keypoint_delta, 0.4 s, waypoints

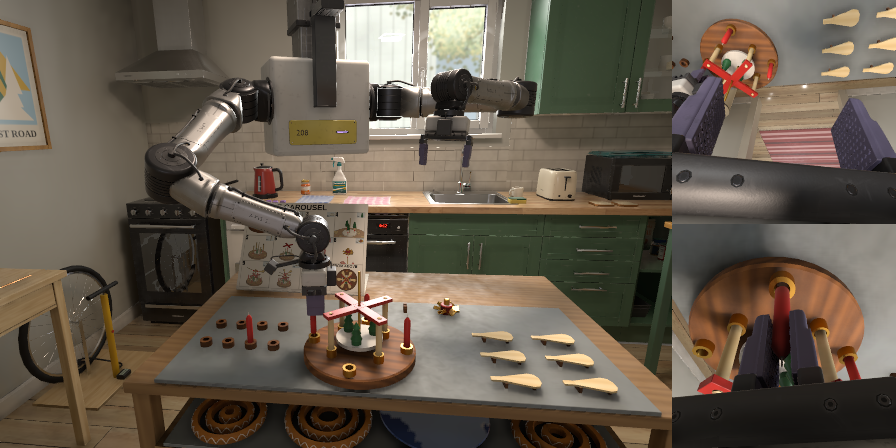R -51 387 811, 1 100 0, -2 0 100, 13. L 260 73 947, -7 99 -8, 90 3 -43, 90. Base. Camera 1360, 0 23 97, 100 1 0

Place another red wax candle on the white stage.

R501508499499501506499501494 L500500500500500499500500500 B500500500
